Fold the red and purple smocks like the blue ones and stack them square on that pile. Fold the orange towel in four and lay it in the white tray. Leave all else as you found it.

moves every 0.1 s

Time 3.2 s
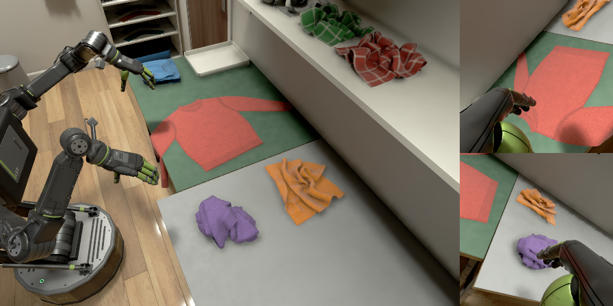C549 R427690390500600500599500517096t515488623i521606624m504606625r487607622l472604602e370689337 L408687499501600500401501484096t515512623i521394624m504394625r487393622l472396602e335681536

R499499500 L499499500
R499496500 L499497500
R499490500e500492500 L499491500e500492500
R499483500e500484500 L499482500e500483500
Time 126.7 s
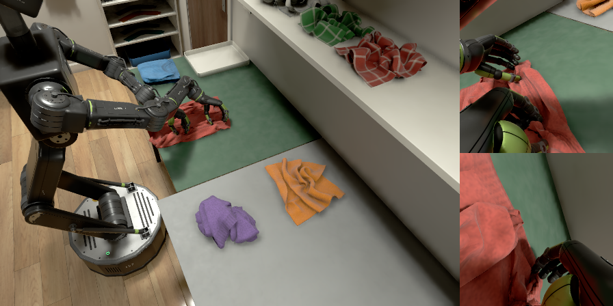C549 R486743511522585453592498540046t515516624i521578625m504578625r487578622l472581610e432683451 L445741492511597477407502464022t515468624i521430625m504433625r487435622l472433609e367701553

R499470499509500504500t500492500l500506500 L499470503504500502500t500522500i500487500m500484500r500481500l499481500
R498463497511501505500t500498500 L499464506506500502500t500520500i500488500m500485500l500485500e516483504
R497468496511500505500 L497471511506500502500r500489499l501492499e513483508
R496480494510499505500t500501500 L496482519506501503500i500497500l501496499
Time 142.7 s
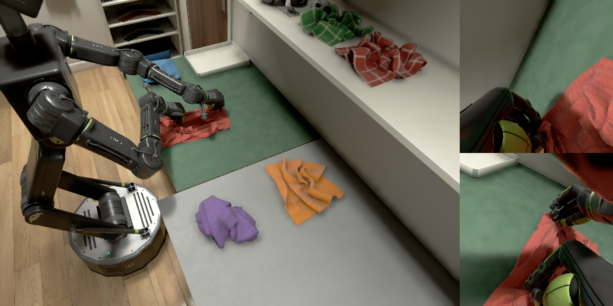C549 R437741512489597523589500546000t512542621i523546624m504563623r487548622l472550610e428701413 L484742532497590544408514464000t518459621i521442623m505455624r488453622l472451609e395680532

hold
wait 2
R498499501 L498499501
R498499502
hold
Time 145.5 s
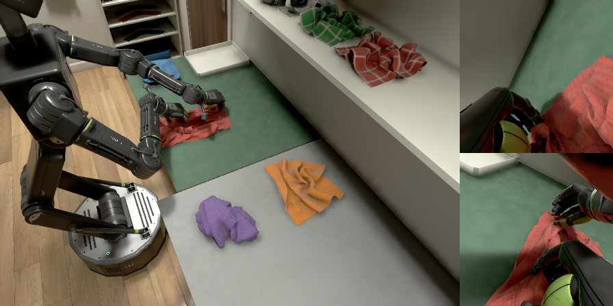C549 R437742512489597523589500545037t515521624i521573625m504572625r488573621l473575609e428702413 L484743533497590544408514464014t515466623i521437624m504436625r488440622l472438609e395680532

R499501500i500499500 Li500500501
R499501500 L498500500l500501500
R499501500 L498501500t500503501l500501500
Lm500501500r500501500l500501500
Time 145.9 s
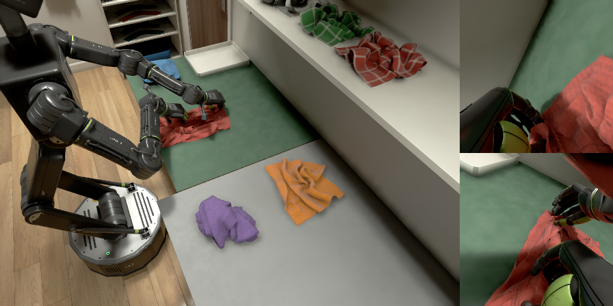C549 R437742512489597523589499545036t515521624i521572625m504572625r488573621l473575609e428702413 L484744533497590544408514464015t515467623i521437625m504437625r488441622l472439609e395681532

Ri500501500 Ll500501500
Rm499500500 Lr500501500l500501500
Lm500501500
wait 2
R499489500499500499500t500490500i500512500m500511500r500510500l500510500 L498491501498501499500t501504501i500498500m500498500r500498500l500498501
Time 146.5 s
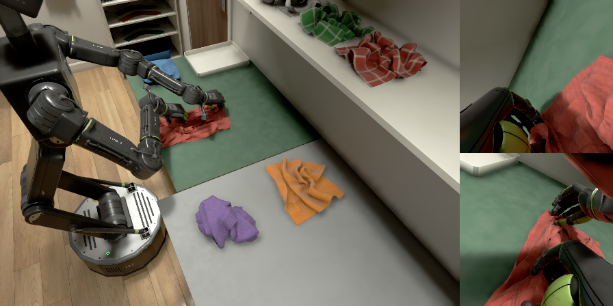C549 R437742512489597523589500545037t515521624i521573625m504573625r488573621l473575609e428702413 L484743532497590543408514464015t514467623i521437625m504438625r488442622l472440609e395681532

R500478499498500499500i500514500m500513500 L498480501496501498500t501511502i500491501m500491501r499489501l499489502
R500467498496499499500t500492500i500513500m500511500 L497469501493502498500t500518501i500484500m500483500r500481500l499481501
R500463497494498498500i500502500m500502500e515483511 L496464501492503498500t500517500i500483500m500483500r500479500
R503469495494498497500i500497500e515483508 L496470502494504499500l501488499
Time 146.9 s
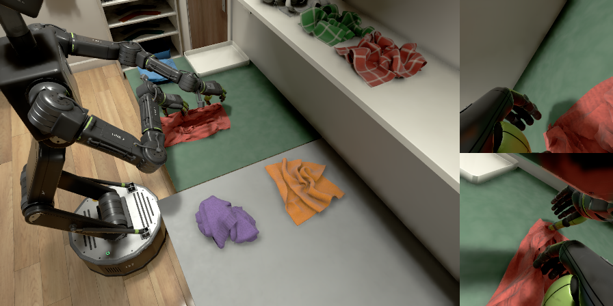C549 R438728511492598516588500547058t515511624i521585625m504584625r488583621l473585609e432697416 L483731533502594534407514466050t515486625i521420626m504420626r487422622l471422610e392677543

R505481493494496497500 L495480502496505500500r500493499l501492499
R509487491495494497500 L493485503498507500500i500499500
R512488490496492498500m500499500 L492486505498509500500
R516489489496490498500 L491488508498511501500r500499500e488492524
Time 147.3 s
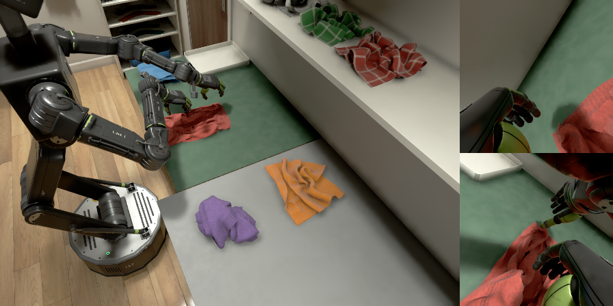C549 R442723506494599508583500556057t515511624i521582625m504583625r488583621l473585609e437691414 L481724534505595530403513477056t515489624i521418626m504418626r487418621l472416610e389675553

R519490488496488497500 L489489510498513501500
R521491488496486497500 L488490511498515501500
R521493488496485497500 L487491511498517501500
R523494488497485496500 L487492511499517501500
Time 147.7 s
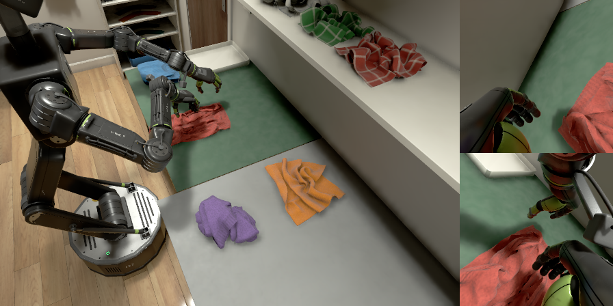C549 R452720501498600501569501572056t515511624i521582625m504582625r488583621l473585609e440684407 L476720539511596527401511501056t515489624i521418626m504418626r487417621l472416610e381672565

R523494488497484496500 L487493511499517501500
R523495489497484496500 L488494510499517501500
R522496491498485496500 L490495509499516502500
R520497492498486496500 L492497507499515502500
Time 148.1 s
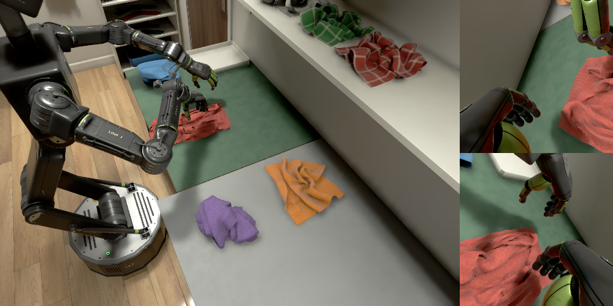C549 R463718496505600497550500587056t515511624i521582625m504582625r488583621l473585609e442678401 L472718543515596523404509526056t515489624i521418626m504418626r487417621l472416610e374669573

R518498494498486495500 L493497505500514501500
R516499495498487495500 L494498503500513501500
R514499496498487495500 L495499501501512501500
R514499496498487495500 L495499502501511501500e498493504
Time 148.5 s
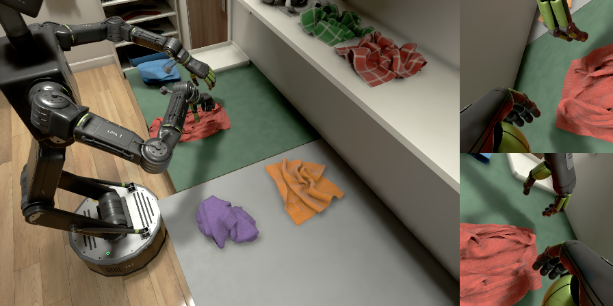C549 R471718494513599496531500595056t515511624i521582625m504582625r488583621l473585609e443675399 L470718544518596521411507545056t515489624i521418626m504418626r487417621l472416610e371667576

R514499497499487495500 L496499501501511501500
R514499497499488495500 L496499501502511501500
R514499497499488494500 L496499501502511501500
R514499498500487494500 L496498501502511500500
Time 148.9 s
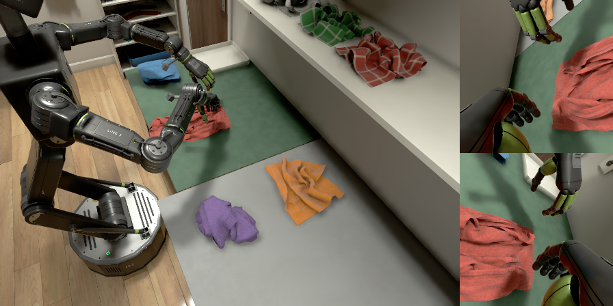C549 R478718493522598497512500599056t515511624i521582625m504582625r488583621l473585609e444673398 L469718545520596520420505559056t515489624i521418626m504418626r487417621l472416610e370665578

R513499499500487495500 L496498501503510500500
R513499499500488495500 L496499501503510500500
R512499500500488494500 L497499500503510500500
R511499500500488494500e502496504 L497499499503509500500
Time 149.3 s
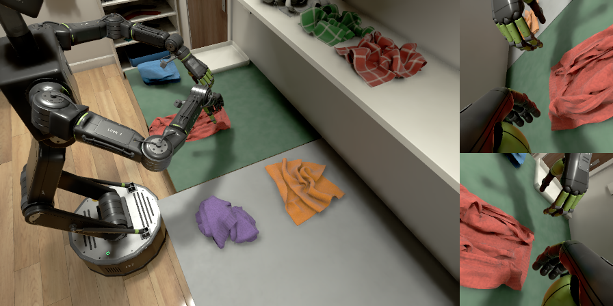C549 R484718493530595502493500600056t515511624i521582625m504582625r488583621l473585609e444672399 L468718545524595521430502571056t515489624i521418626m504418626r487417621l472416610e370665578

R509499501500490495500 L498499499503508499500
R506499501500493497500 L498499500502506499500
R504499501501495498500 L498500500501504500500
hold
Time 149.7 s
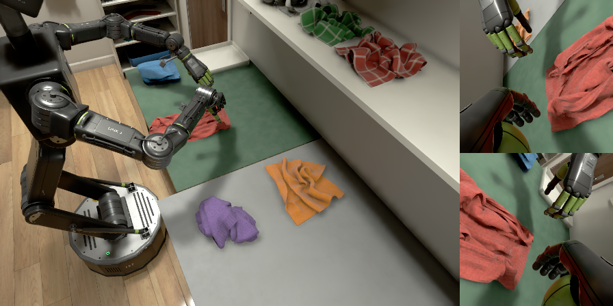C549 R487718494533594506483500599056t515511624i521582625m504582625r488583621l473585609e445671400 L468718546526594522436500577056t515489624i521418626m504418626r487417621l472416610e370665578

hold
hold
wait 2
R499499499 L499498498
hold
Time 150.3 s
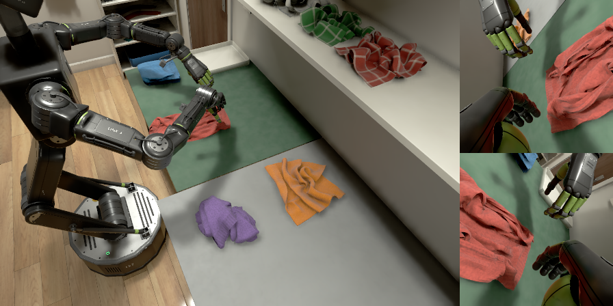C549 R487718494533594506483500599056t515511624i521582625m504582625r488583621l473585609e445671400 L468718545526594522436500577056t515489624i521418626m504418626r487417621l472416610e370665578

hold
L498499500
hold
R498498499 L497499500
R492498496499499501500 L491498497499500501500
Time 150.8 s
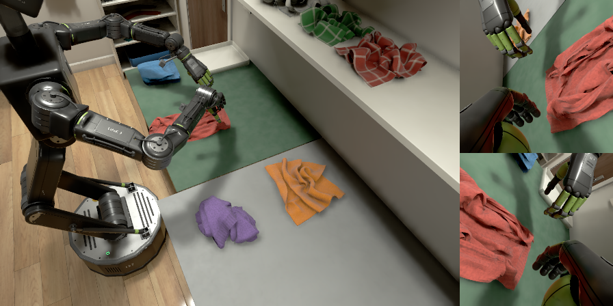C549 R487718494533594506483500599056t515511624i521582625m504582625r488583621l473585609e445671400 L467718545526594522436500577056t515489624i521418626m504418626r487417621l472416610e370665578

R485498492499499503500 L483498494498501502500
R477497487499498504500 L474497490497502503500
R471496484499498505500 L467496488497502504500e484496511
R469496483499498506500 L464496487496502505500e483496511
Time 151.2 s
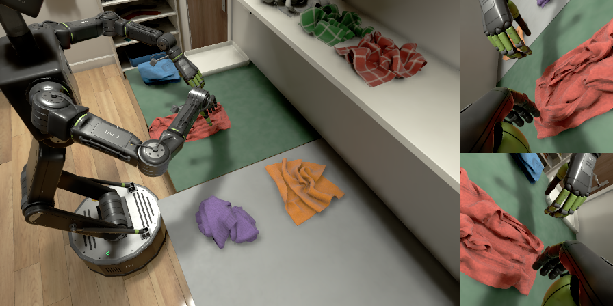C549 R476717488527596505480500598056t515511624i521582625m504582625r488583621l473585609e443671393 L455717540522596517438500578056t515489624i521418626m504418626r487417621l472416610e364664582

R469497484499498506500 L464497487496502505500e483497510
R470497484499498506500 L464497487496502505500
R470497483498498507500 L464497487496502506500
R469497483498498507500 L465497487496502506500
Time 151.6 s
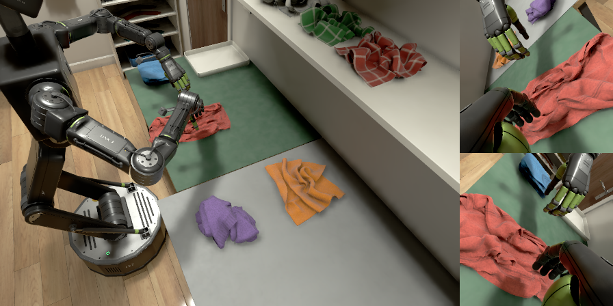C549 R463716480518598504477500597056t515511624i521582625m504582625r488583621l473585609e440670385 L439716534514598511440500580056t515489624i521418626m504418626r487417621l472416610e355663587

R469497484499498506500 L465497487496501505500
R472497485499498505500e495494487 L468497488497501505500
R476497487498499505500 L472497489497502504500
R483498491499499504500 L479498492497502503500
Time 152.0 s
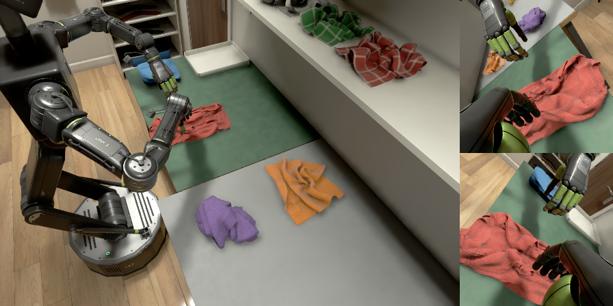C549 R451715474510599503475500597056t515511624i521582625m504582625r488583621l473585609e438668378 L425716529509599506442500582056t515489624i521418626m504418626r487417621l472416610e348663589

R488499494499499503500 L486499495
R493499497 L493499497499500502500
L497499499500500501500
R499499499
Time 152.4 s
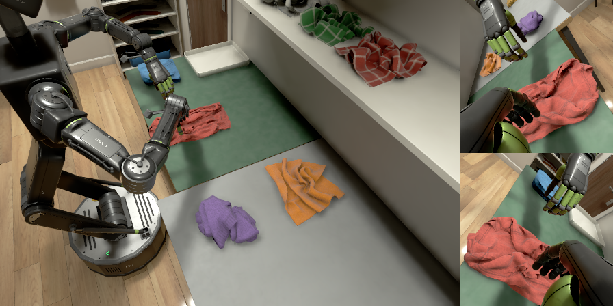C549 R449715473508600502474500597056t515511624i521582625m504582625r488583621l473585609e437668376 L423716528507600505443500582056t515489624i521418626m504418626r487417621l472416610e346663590

hold
R498499500t500505500i500495500m500495500r500495500l500494500
R494501501500498501500
R489503502500497502500t500505500i500495500m500495500r500495500l500494500
R484506504500496502500t500504500i500495500m500495500r500495500l500496500
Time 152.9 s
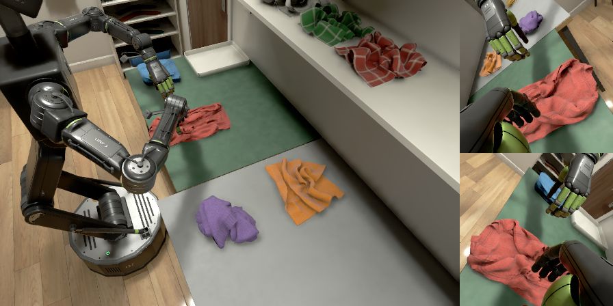C549 R446716473507600502472500596047t515515624i521578625m504578625r488578621l473579609e437668377 L423716528507600505443500582056t515489624i521418626m504418626r487417621l472416610e346662590

R479509505499494502500t500504500
R478511505499494503500t501500500i500499500m500499500
R480512505499495503500t500506499i500497499m500498499
R481513505499495502500t500502500i500499500m500499500
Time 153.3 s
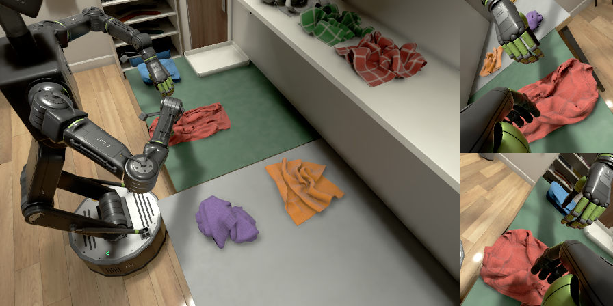C549 R438721476503600501464500593040t515519624i521574625m504574625r488574621l473576609e437672379 L423716529507600505443500582056t515489624i521418626m504418626r487417621l472416610e346662590

R483514504499495502500t500508499i500496500m500498500
R485515503500495502500t500500501i500501500m500501500
R487515503500495501500t500498500i500501500m501500500
R489515503500496500500
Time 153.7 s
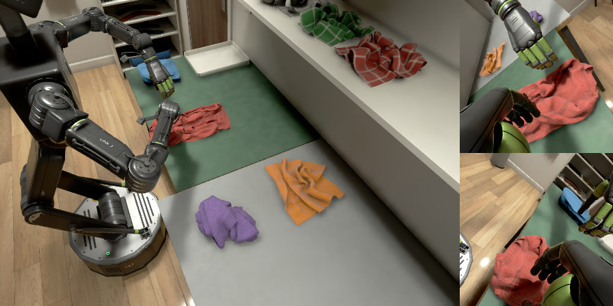C549 R431728478500600500457500590036t515522624i521573625m504573625r488574621l473576609e437676382 L423716529507600505443500582056t515489624i521418626m504418626r487417621l472416610e346662590

R491516503500496500500
R492518502500497500500
R493519502500497500500m499500500
R494518501500497500500
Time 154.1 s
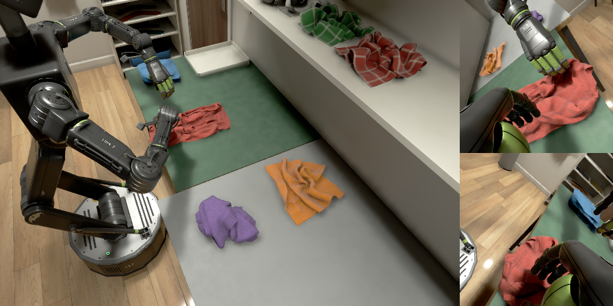C549 R428736479500600500452500588038t515520624i521573625m504573625r488574621l473576609e436680385 L423716528507600505443500582056t515489624i521418626m504418626r487417621l472416610e346662590

R496516501500498500500
R498512501
R498508500500499500500
R498504499
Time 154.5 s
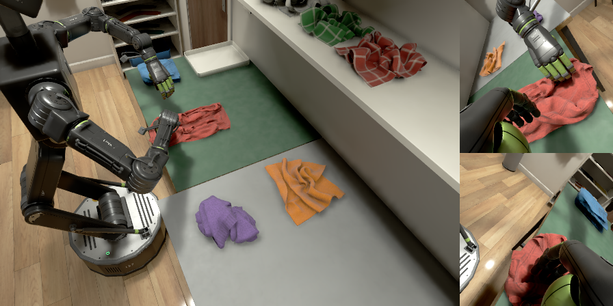C549 R427742479500600500450500587038t515520624i521573625m504573625r488574621l473576609e435683386 L423716529507600505443500582056t515489624i521418626m504418626r487417621l472416610e346662590

hold
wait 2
Rt500504500i500496500m500495500r500496500l500494500
hold
Rt500504500i500496500m500495500r500496500l500495500
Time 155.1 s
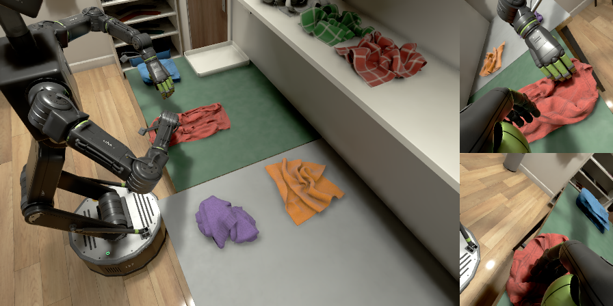C549 R427743479500600500450500587032t515523624i521570625m504569625r488571621l472571609e435683386 L423716529507600505443500582056t515489624i521418626m504418626r487417621l472416610e346662590

Rt500504500i500496500m500495500r500496500l500495500
Ri500496500m500495500r500496500l500495500
Rt500503500i500496500m500495500r500496500l500495500
Rt500504500i500496500m500495500r500496500l500495500
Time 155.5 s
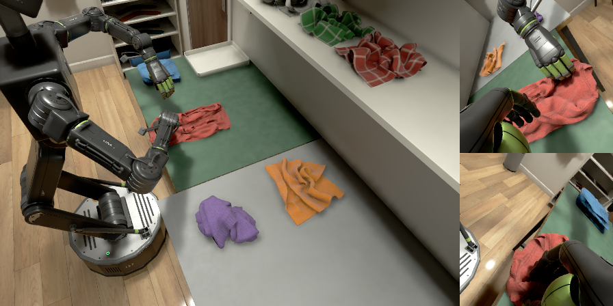C549 R427743479500600500450500587023t515526624i521566625m504564625r488567621l472566609e435683386 L423716529507600505443500582056t515489624i521418626m504418626r487417621l472416610e346662590

Ri500496500m500495500r500496500l500495500
Rt500504500i500496500m500495500r500496500l500495500
Rt500504500i500496500m500495500r500496500l500495500
Rt500504500i500496500m500495500r500496500l500495500
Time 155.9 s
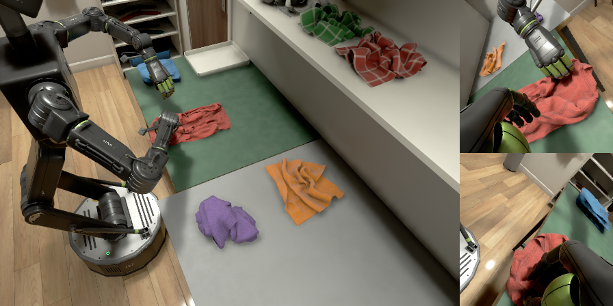C549 R427743479500600500450500587013t515531624i521561625m504557625r488562621l472559609e435683386 L423716529507600505443500582056t515489624i521418626m504418626r487417621l472416610e346662590

Rt500504500i500495500m500495500r500496500l500495500
Rt500504500i500495500m500495500r500496500l501495500
Rt500504500i500495500m500495500r500496500l501495500
Rt499505500i500495500m500494500r500496500l500495500
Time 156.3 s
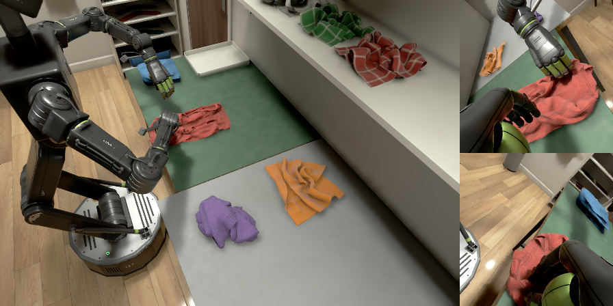C549 R427743479500600500450500587003t516535624i521555625m504551626r488557621l473553609e435683386 L423716529507600505443500582056t515489624i521418626m504418626r487417621l472416610e346662590

Rt499505500i500495500r500496500l500496500
Rt500505500i500495500r500496500
Rt500507499i500494498r500495500
Rt500508499r500495500
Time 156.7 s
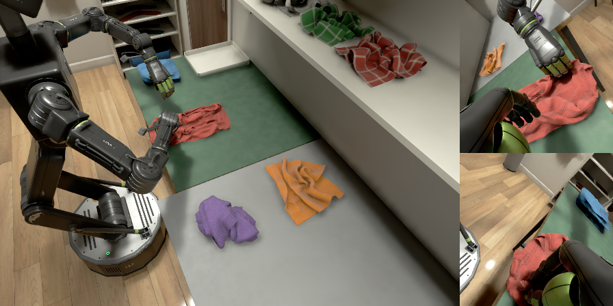C549 R427743479500600500450500587000t515536626i521551626m503549626r488552622l472549609e435683386 L423716529507600505443500582056t515489624i521418626m504418626r487417621l472416610e346662590

Rt500509497i499495498m501496498r500495500
Rt501520493i499491496m501494497
Rt503529488i498486494m501492496
Rt503532486i498485493m501492495
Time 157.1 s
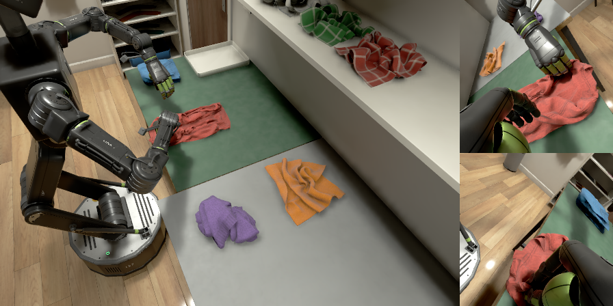C549 R427743479500600500450500587000t515537626i522549625m504547626r488547622l472549609e435683386 L423716529507600505443500582056t515489624i521418626m504418626r487417621l472416610e346662590

hold
hold
hold
Rt502529487 Lt500498500i500501500m500502500r500501500
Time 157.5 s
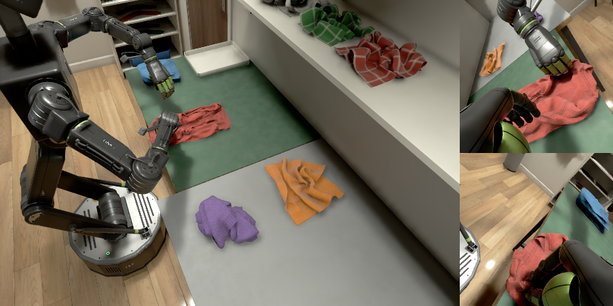C549 R427743479500600500450500587000t516539625i523550626m504547625r488547622l472549609e435683386 L423716529507600505443500582056t515489624i521418626m504418626r487417621l472416610e346662590

R500496498 L499499499499497500500t500495500i500505500m500505500r500505500l500503500
R501493497500501500500 L499500499498494500500t500495500m500505500
R501490495 L499500498498490499500t500495500i500505500m500505500r500505500l500503500
R501488494500502500500 L499501497498487499500t500496500i500504500m500504500r500504500l500503500
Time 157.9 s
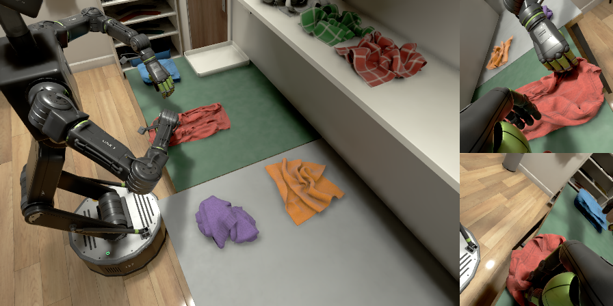C549 R427740478500600500451500587000t516539625i523550626m504547625r488547622l472549609e435681385 L423716528507600503433502575044t515483624i521423626m504424626r487423621l472419610e345663590

R501488493e501490492 L499502496498486499500t500495499i500504499m500502499l500504500
R501488493500502500500 L499502496497486498500t500498500i500502500m500501500
R502490493 L499502496497486498500t500493499i500505499m500503499
R502493492500502500500 L498503496498486499500t500502500i500499500m500499500
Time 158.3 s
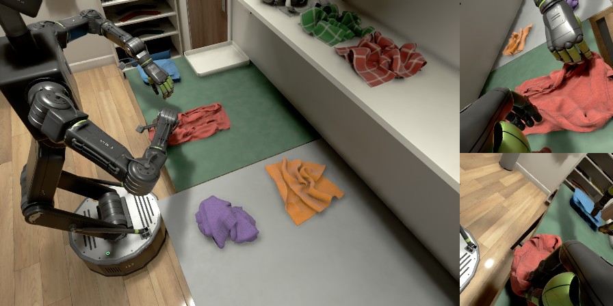C549 R428735475500600500453500588000t516539625i523550626m504547625r488547622l472549609e435678381 L423717527509600501419507558035t515478624i521428625m504427625r487425621l472423610e342665590

R502495493 L498503496498486499500t500502500i500499500m500499500
R501497492500502500500 L499503495498486498500t500503501
R501498492 L499504494498486498500e501510497
R501498492500502500500 L498504493498486498500
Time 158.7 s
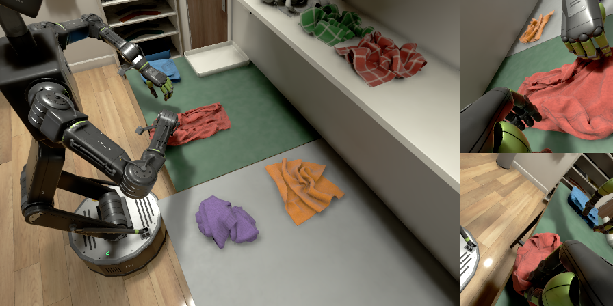C549 R429734472500600500456500590000t516539625i523550626m504547625r488547622l472549609e434676378 L423719524511599499409511539040t515481624i521426625m504425625r487425621l472423610e342669589

R502498491 L498504492498486498500
R502499491500501500500 L498505491498486498500
R502499491500502500500 L499506491498486497500
R501498492 L499506491499486497500
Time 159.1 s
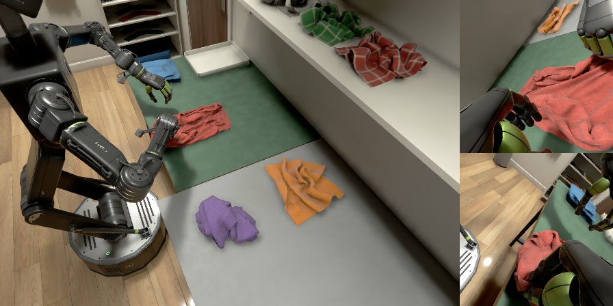C549 R430734468500600500458500591000t516539625i523550626m504547625r488547622l472549609e433675374 L423722521515599498403515518040t515481625i521426625m504425625r487425621l472423610e342677586

R501498492500502500500 L498506490499486498500
R501499493 L498506490499486497500
R501499494500501500500 L499506490500486497500
R501499494500502500500 L499506490500487497500
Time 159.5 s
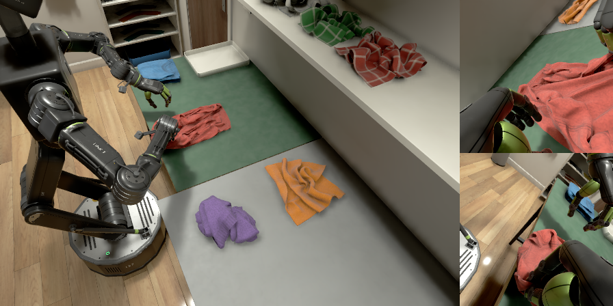C549 R431734465500600500460500592000t516539625i523550626m504547625r488547622l472549609e431673371 L423725517519598501402519496040t515481625i521426625m504425625r487425621l472423610e345687580

R500499495 L499507491501487497500
R500500496500502500500 L498507491501486497500e511519482
R500500496 L498507490501486497500e512518480
R500500496500502499500 L499508490501486497500
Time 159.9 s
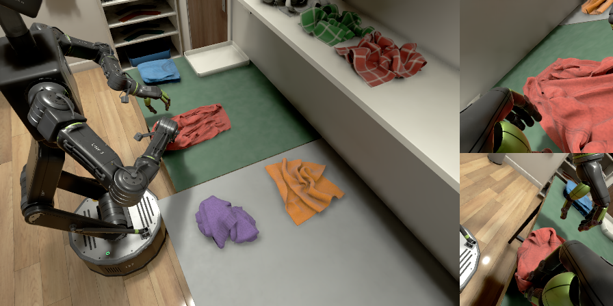C549 R432734463500600500463500593000t516539625i523550626m504547625r488547622l472549609e430673369 L423728513523597506406524475040t515481625i521426625m504425625r487425621l472423610e350695572

R500500497 L499508491502486497500
R499501498500501500500 L498507491502487497500
R499501498500502500500 L499506491502488497500
L499506492502489497500
